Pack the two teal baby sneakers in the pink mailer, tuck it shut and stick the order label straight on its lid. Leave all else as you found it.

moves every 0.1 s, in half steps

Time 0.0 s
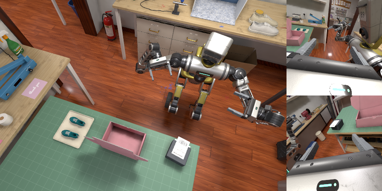C562 R534713393522529407403519483110e498764454 L624695344416507553554504584110e692753344

hold
R500494500 L500494500
R500480500e500480500 L500480500e500482500
R500468500e502470498 L500468500e500468502
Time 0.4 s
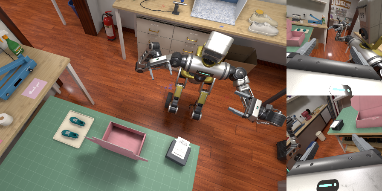C562 R534710393523529407403519483110e498762455 L624693344416507553554504584110e691751344

R500468500e504470498 L500468500e502466502
R500478500e502478500 L500478500e502476500
R500490500
hold
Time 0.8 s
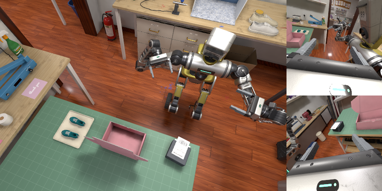C562 R534706393522529407403519483110e498757454 L624688344416507553554504584110e692746345

hold
hold
R489508489504494500466 L502500500498502496460
R475518473508486503500 L506502503499502492460
R462528460512478503500 L508506505498504486460
